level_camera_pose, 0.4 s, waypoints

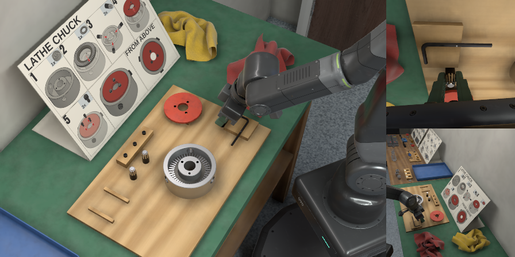R 67 1106 860, -35 92 16, -41 0 -91, 17. Camera 1147, -1 80 60, 100 1 0
R517777465465592516459500409017

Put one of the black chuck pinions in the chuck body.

R515776466478597510459500409015
